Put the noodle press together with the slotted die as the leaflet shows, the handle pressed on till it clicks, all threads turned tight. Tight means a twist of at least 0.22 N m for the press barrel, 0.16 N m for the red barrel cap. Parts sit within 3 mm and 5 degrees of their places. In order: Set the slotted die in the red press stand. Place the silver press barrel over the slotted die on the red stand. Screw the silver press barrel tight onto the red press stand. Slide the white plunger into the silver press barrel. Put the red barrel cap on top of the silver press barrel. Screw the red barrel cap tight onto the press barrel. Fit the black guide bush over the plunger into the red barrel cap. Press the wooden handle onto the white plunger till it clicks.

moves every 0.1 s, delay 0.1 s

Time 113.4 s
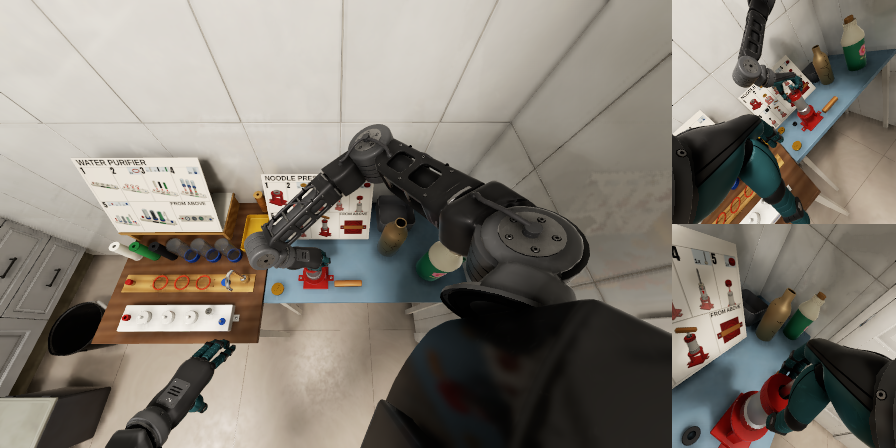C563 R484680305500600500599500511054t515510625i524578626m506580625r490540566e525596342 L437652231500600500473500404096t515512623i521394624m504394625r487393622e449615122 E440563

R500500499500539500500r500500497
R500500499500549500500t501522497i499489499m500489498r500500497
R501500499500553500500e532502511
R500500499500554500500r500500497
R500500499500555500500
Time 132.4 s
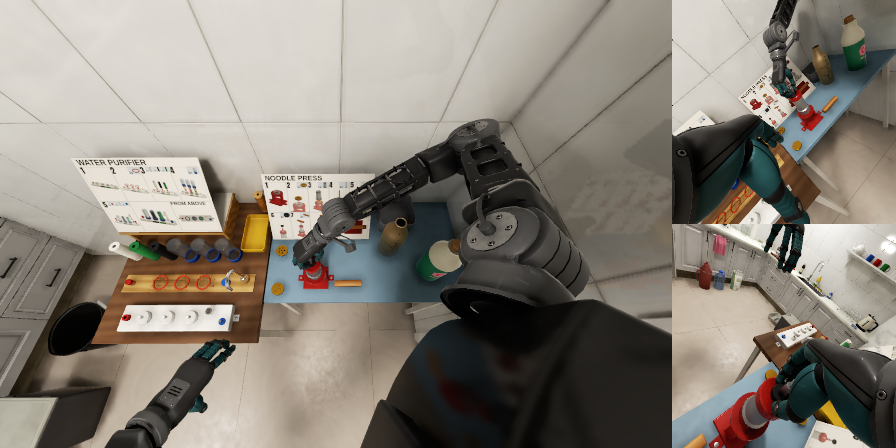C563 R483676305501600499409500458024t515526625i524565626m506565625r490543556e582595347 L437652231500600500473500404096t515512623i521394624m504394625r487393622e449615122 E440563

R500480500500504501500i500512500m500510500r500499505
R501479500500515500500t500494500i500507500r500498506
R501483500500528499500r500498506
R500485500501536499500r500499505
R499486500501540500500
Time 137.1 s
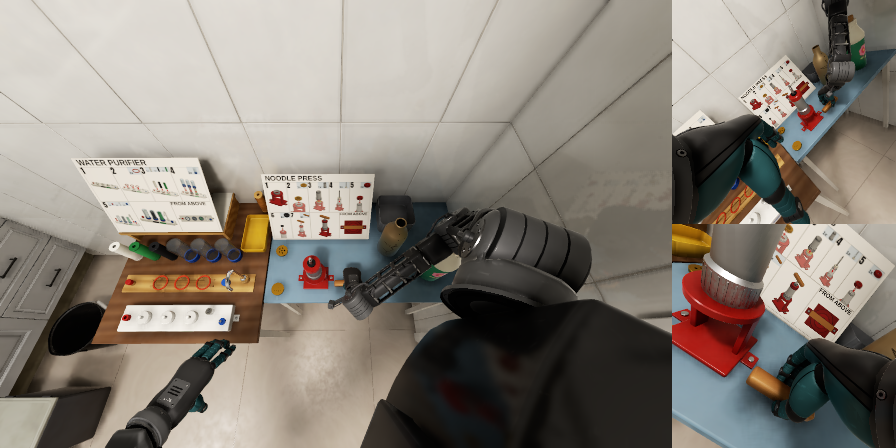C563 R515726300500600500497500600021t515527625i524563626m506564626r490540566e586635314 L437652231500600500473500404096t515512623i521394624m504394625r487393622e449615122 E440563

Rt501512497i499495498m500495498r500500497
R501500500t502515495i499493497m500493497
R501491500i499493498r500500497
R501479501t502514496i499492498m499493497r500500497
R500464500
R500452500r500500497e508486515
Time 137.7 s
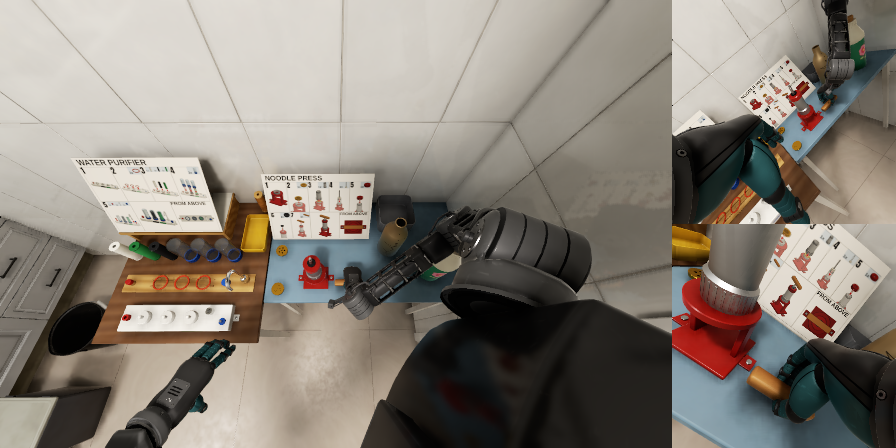C563 R516722300500600500497500600020t515529624i524563625m506563625r490540562e587634315 L437652231500600500473500404096t515512623i521394624m504394625r487393622e449615122 E440563

R500443500e507484518
R499439501r500501497e506484517
R498438501e504486515
R497440501e500489512
R495452501t501514496r500501498e497495508
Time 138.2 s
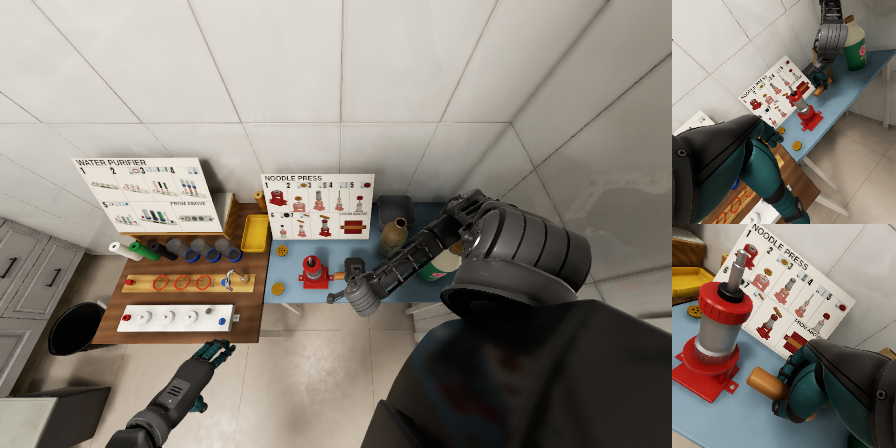C563 R515693300500600500497500600019t515529624i524563625m506563625r490541558e590626323 L437652231500600500473500404096t515512623i521394624m504394625r487393622e449615122 E440563

R493466501e494499505
R492473501
R490473501500500500500e500510488
R487474500e514530452
R486477501e516541426
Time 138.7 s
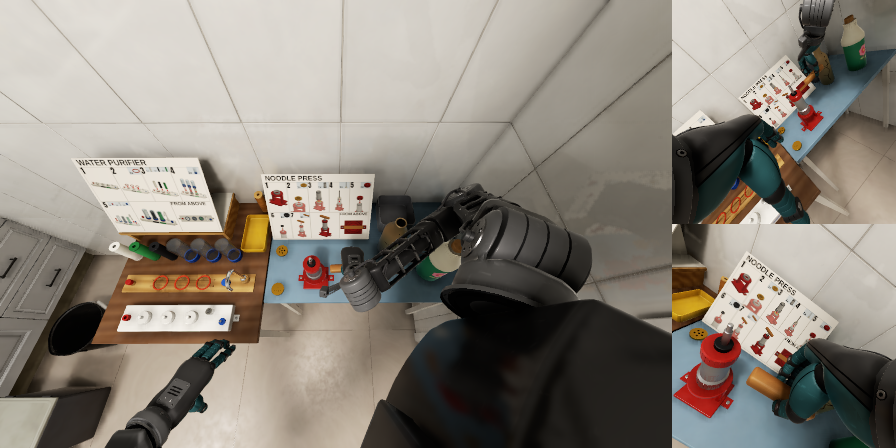C563 R512673300500600500497500600019t515529624i524563625m506563625r490542556e589626324 L437652231500600500473500404096t515512623i521394624m504394625r487393622e449615122 E440563

R485478503500501500500e505538423
R483477505501501500500e490531431
R475476505501501500500e472528435
R462475506e449527436
R453478507501501501500e436520445
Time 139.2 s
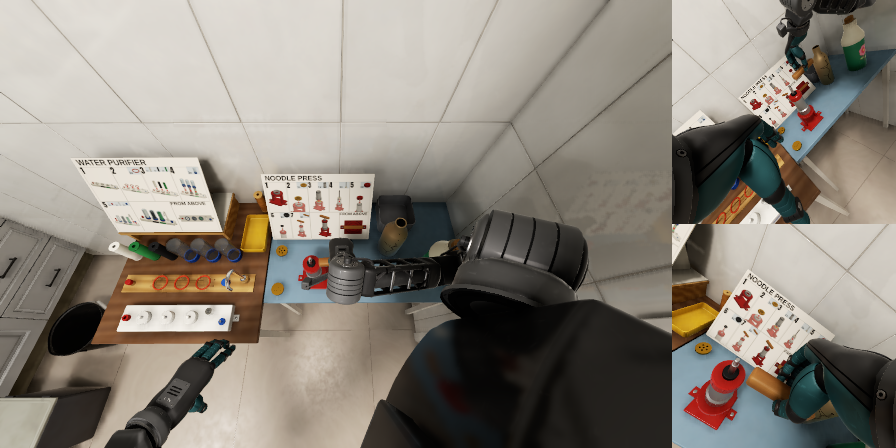C563 R502661302500600499498501600019t514529624i524563625m506563625r490542556e588644288 L437652231500600500473500404096t515512623i521394624m504394625r487393622e448615122 E440563

R454490507e443511467
R465503506501501500500e463504488
R482513503e488500497
R495516500e503499498
R500511499500500501500
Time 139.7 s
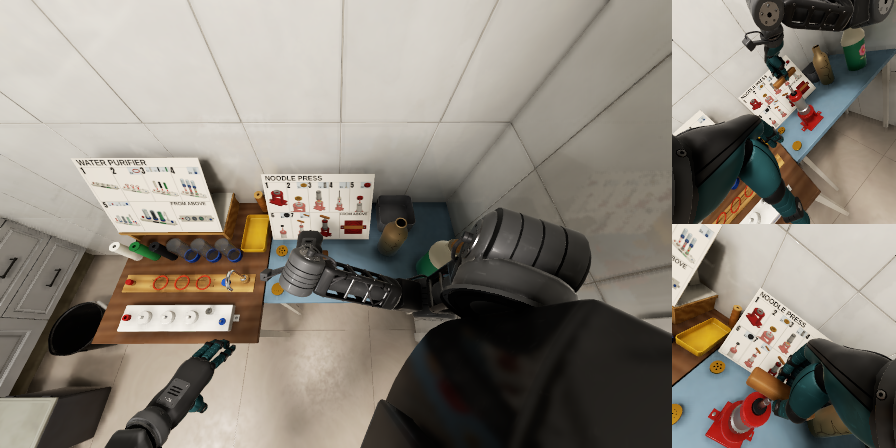C563 R483658305500600500500500600019t514529624i524563625m506563625r490542556e565650272 L437652231500600500473500404096t515512623i521394624m504394625r487393622e449615122 E440563

R500503500
hold
hold
R500501501502501501500
R499503502504502501500
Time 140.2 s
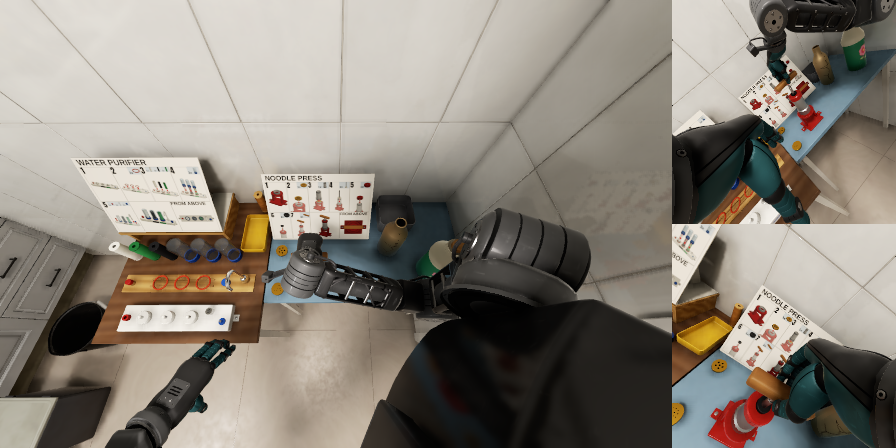C563 R483660305500600500500500600019t514529624i524563625m506563625r490542556e566650271 L437652231500600500473500404096t515512623i521394624m504394625r487393622e449615122 E440563

R500505501
R500507500502500500500
R500509500
R500509500500500500500
R500507500
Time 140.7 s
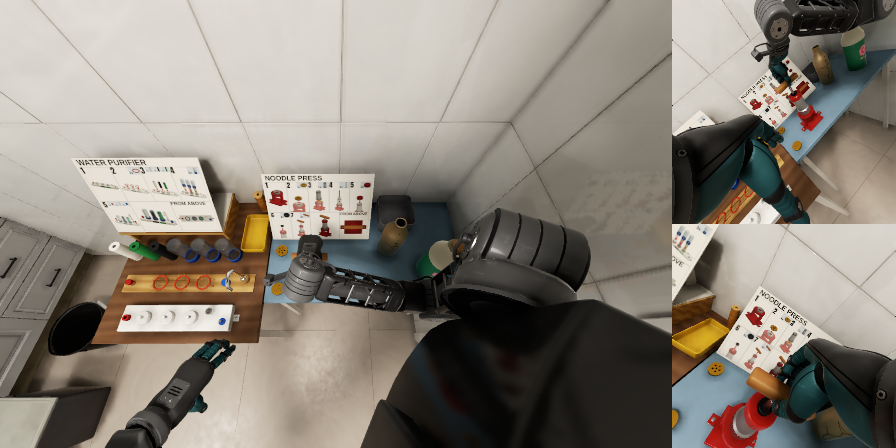C563 R483664305499600505501495600019t514529624i524563625m506563625r490542556e568650271 L437652231500600500473500404096t515512623i521394624m504394625r487393622e449615122 E440563

R500505500
R500504500
R500503500
R500502500
hold
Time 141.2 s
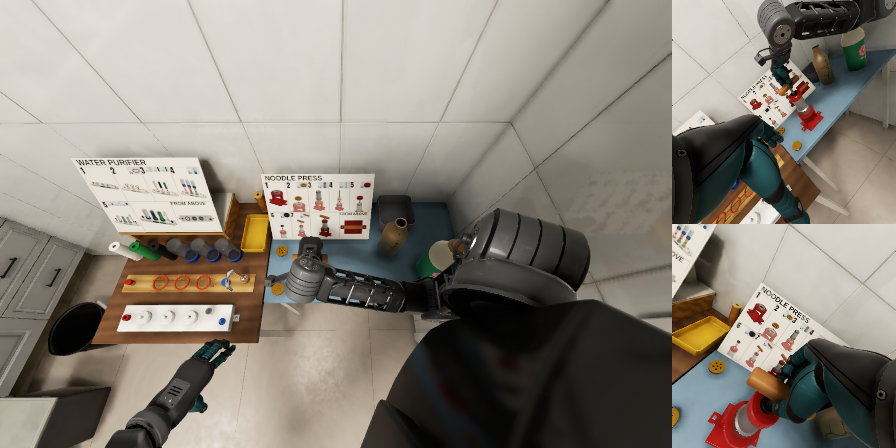C563 R483666305499600504501496600019t514529624i524563625m506563625r490542556e569650271 L437652231500600500473500404096t515512623i521394624m504394625r487393622e449615122 E440563

hold
Rt503525492i497487496m500488495
Rt505538482i496480492m499481491r500501501
R500504500t506543478i496478490m499479489r500501500
R500506500i497477490
R501508500m501479489
R502510499
R502512499i500478491r500500499
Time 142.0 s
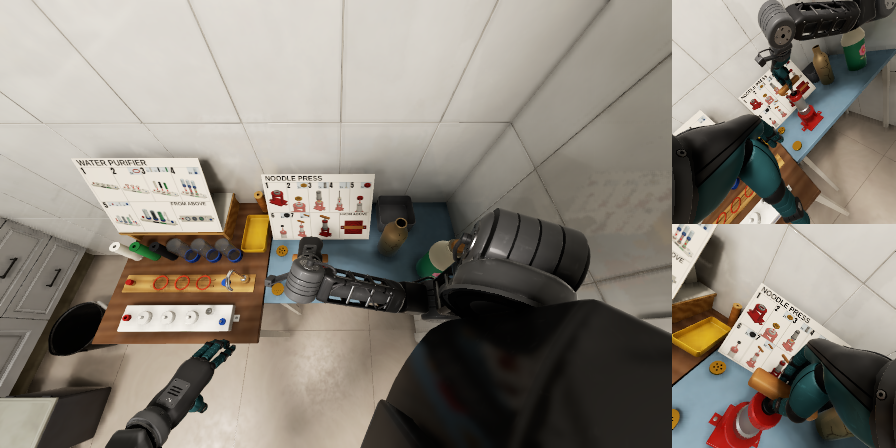C563 R483667306498600504501496600016t515531624i520561625m503562624r490543556e570650271 L437652231500600500473500404096t515512623i521394624m504394625r487393622e449615122 E440563

R503513499m505481491
R503513499
hold
hold
hold
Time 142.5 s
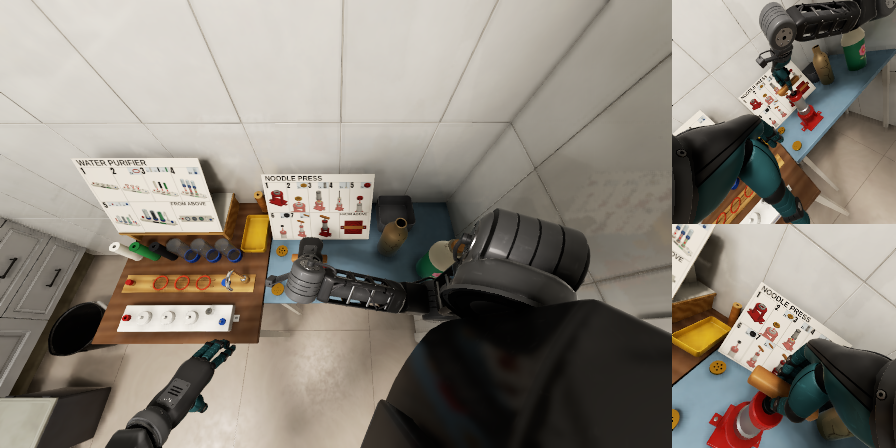C563 R483668306498600505502496600016t518530624i525561625m510560623r490543555e570649271 L437652231500600500473500404096t515512623i521394624m504394625r487393622e449615122 E440563

R502507498t502536483i496482493m495486494
R502503498t501530488i496486495m495490496
R501500499t500525491i496488496m496491497
R501497499t501522492i497489496m498492497
R501493500t502520494i499490497m499493497
R500490500t501518494i499491497m499493497
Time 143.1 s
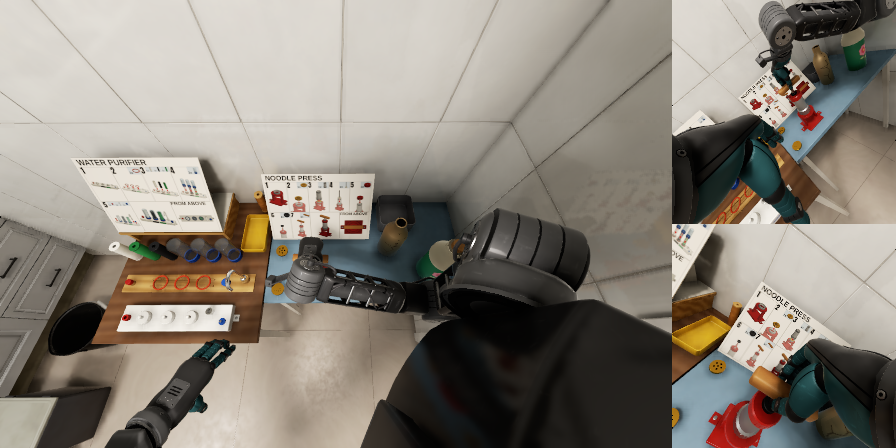C563 R483667305499600504501496600017t516530624i523562625m507561624r490543555e570650271 L437652231500600500473500404096t515512623i521394624m504394625r487393622e449615122 E440563

R500488500t501517495e496500504
R500489500t501516495m499494497
R500491500i499492498m499494498
R500493500t501515496
hold
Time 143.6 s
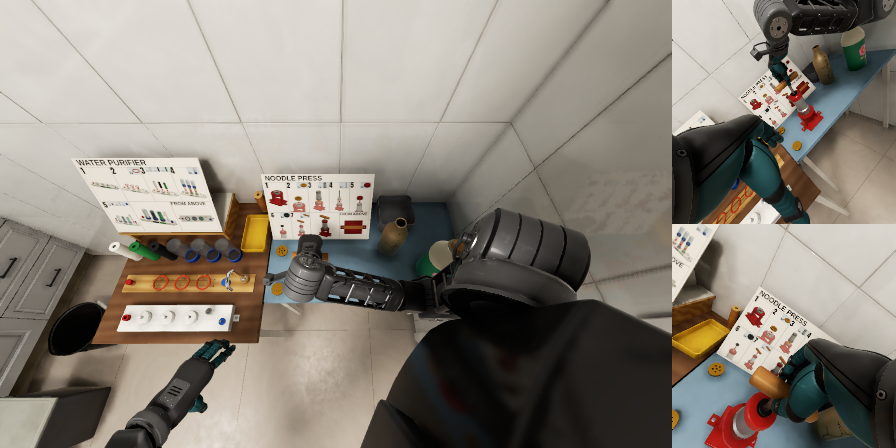C563 R483662305499600504501496600018t516529624i523562625m506561624r490543555e568650272 L437652231500600500473500404096t515512623i521394624m504394625r487393622e449615122 E440563

hold
hold
R500503500t501515496m500495498
R500506500500499500500
R500509500500498500500i499493498
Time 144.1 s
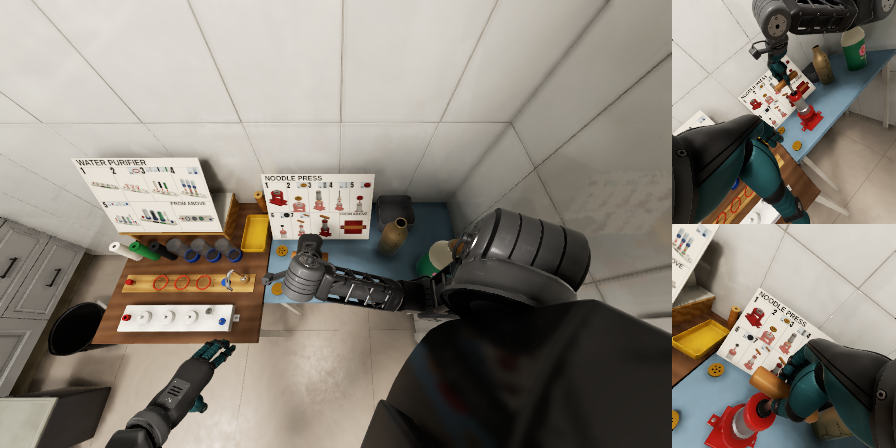C563 R483662305499600504501496600018t516529624i523562625m506561625r490543555e567650272 L437652231500600500473500404096t515512623i521394624m504394625r487393622e449615122 E440563

R500510500500498500500
R499509500500498500500
R499508500500498500500
R500506500500498500500
R500505500
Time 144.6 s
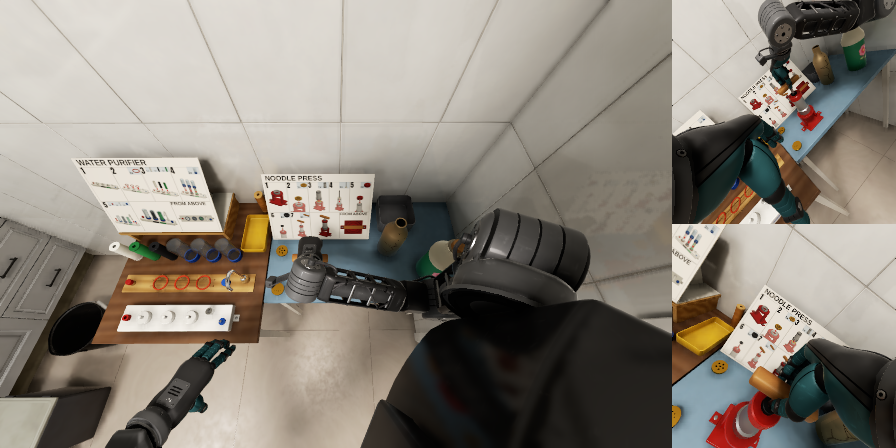C563 R483667305498600504497496600018t516529624i523562626m506561625r490543555e570649272 L437652231500600500473500404096t515512623i521394624m504394625r487393622e449615122 E440563

hold
Rt500514496m500495497
hold
hold
R500500500t500507498i500496499m500497499
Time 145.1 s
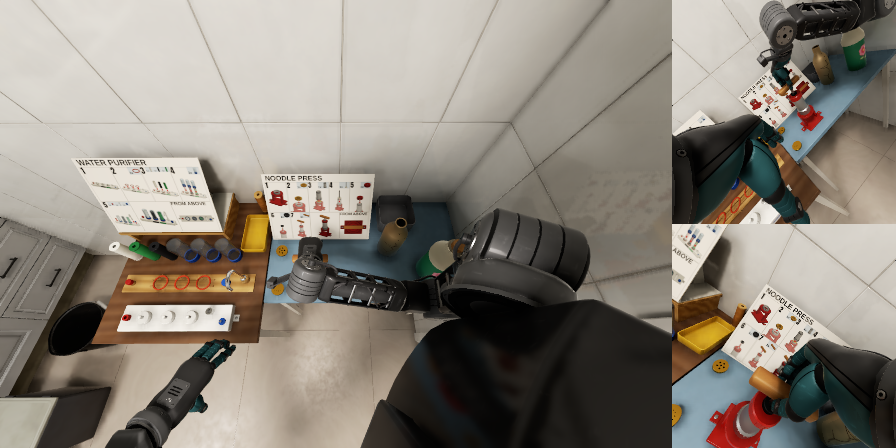C563 R482667305498600504497496600018t515529624i523562626m507561624r490543555e571649272 L437652231500600500473500404096t515512623i521394624m504394625r487393622e449615122 E440563

R500499500t501500500i500499500m500500501
Rt500498500i500502500m500502500
R500498500t500496500i500505500m500504500
R500490500t500491500i500512500m500511500r500499502
R500480500t500484500i500517500m499517501r500498506
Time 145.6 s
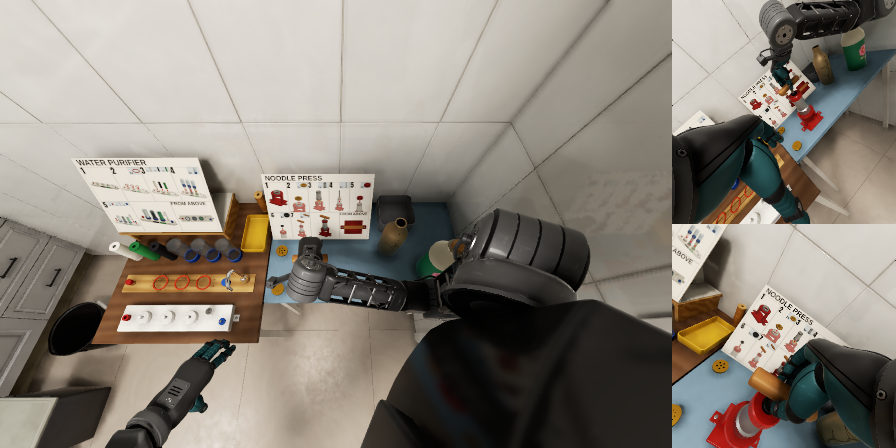C563 R483667305499600504497496600025t515525625i523565626m507564624r490543556e571649272 L437652231500600500473500404096t515512623i521394624m504394625r487393622e449615122 E440563

R500468501t500489500r500498508e486502506
R502461504i500507499r500498506e482502510
R509464517r500499504
R517474531r500500503
R524487540
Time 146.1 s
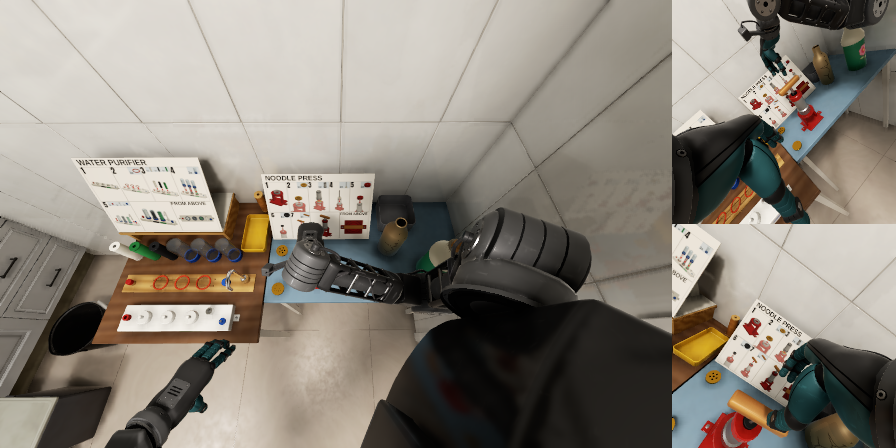C563 R485650310498600504497496600053t515513625i523581625m506580625r490540564e564650275 L437652230500600500473500404096t515512623i521394624m504394625r487393622e449615122 E440563

R525495542
R524499541e520497513
R522500539e519496512
R517500531e514497509
R512500520
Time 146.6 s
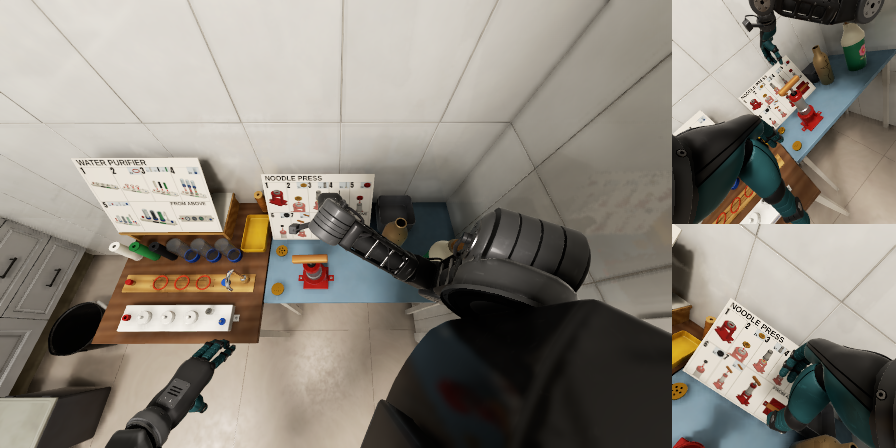C563 R497648331499600504497496600053t515513625i523581625m506580625r490541566e572649282 L437652231500600500473500404096t515512623i521394624m504394625r487393622e449615122 E440563

R506500510
hold
hold
hold
hold
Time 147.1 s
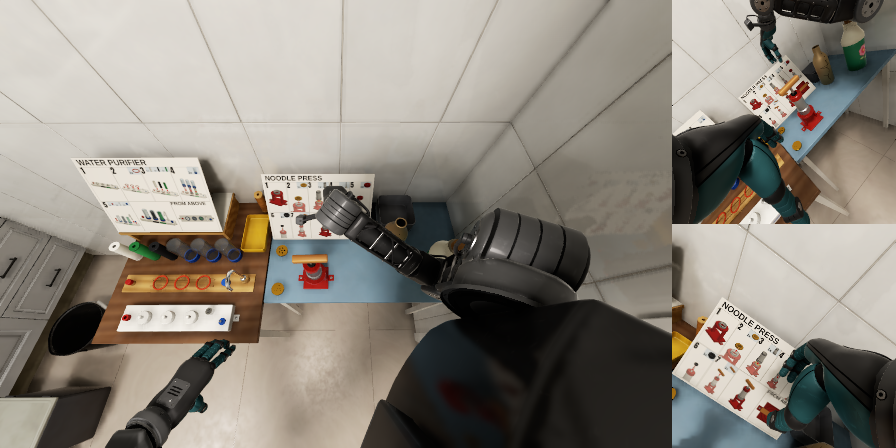C563 R499647335499600504497496600053t515513625i523581625m506580625r490541566e574648284 L437652231500600500473500404096t515512623i521394624m504394625r487393622e449615122 E440563

hold
hold
hold
hold
hold
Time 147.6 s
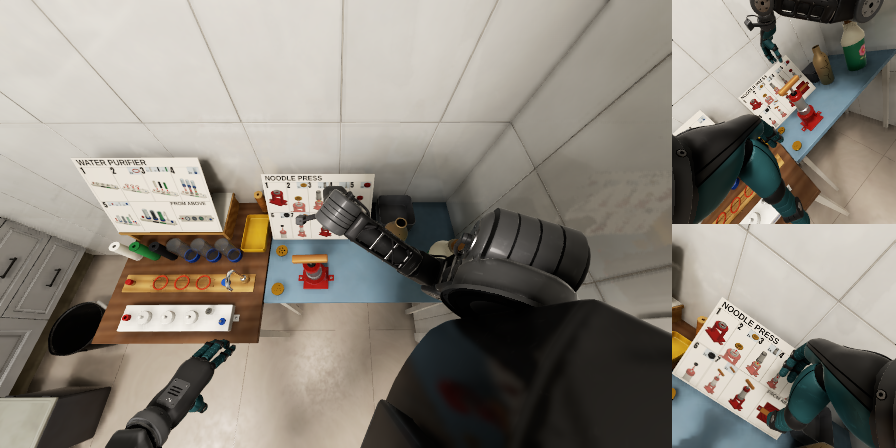C563 R499647335499600504497496600053t515513625i523581625m506580625r490541566e575648284 L437652231500600500473500404096t515512623i521394624m504394625r487393622e449615122 E440563

done
